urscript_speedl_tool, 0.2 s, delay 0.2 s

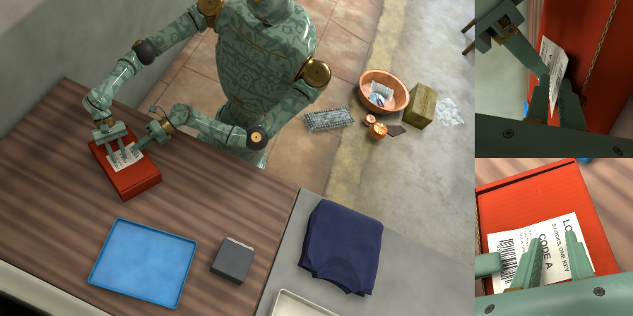R -233 1129 591, 35 73 -59, -84 -2 -54, 28. L -175 1129 636, -74 38 -56, 31 92 23, 12. Base. Camera 1226, 15 86 48, 98 -18 0

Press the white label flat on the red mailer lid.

speedl(in_tool([0.000, 0.000, 0.000, 0.00, 0.00, 0.00]), a=5) # right
rq_move(191) # right
speedl(in_tool([0.000, -0.020, -0.027, -0.31, 0.02, -0.02]), a=5) # left
rq_move(227) # left
set_base([0.000, 0.000, 0.00])
